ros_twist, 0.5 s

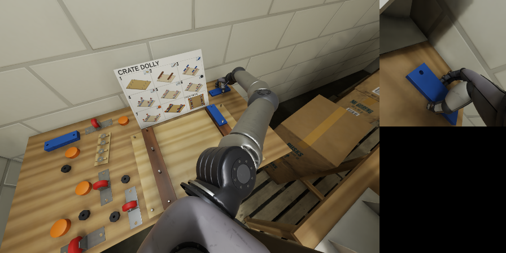R 314 -710 12, 0 0 -100, 86 -50 0, 47, tips 13 8 105, 20 67 105, 5 68 105, -9 34 56. Base. Head -54 57. Camera 90 -60 594, 32 -44 -84, -81 -58 0

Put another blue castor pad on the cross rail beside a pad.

twist: {linear: {x: 0.000, y: 0.000, z: 0.001}, angular: {x: 0.00, y: 0.00, z: 0.00}}
gripper: {position: 0.028}
thumb: {thumb_x: 0.002, thumb_y: 0.044, thumb_z: -0.009}
index: {index_x: -0.002, index_y: -0.021, index_z: -0.004}
middle: {middle_x: 0.000, middle_y: -0.021, middle_z: -0.006}
ring: {ring_x: 0.000, ring_y: 0.000, ring_z: -0.006}
cmd_vel: {linear: {x: 0.000, y: 0.000}, angular: {z: 0.000}}
head: {pan: 0.00, tilt: 0.00}
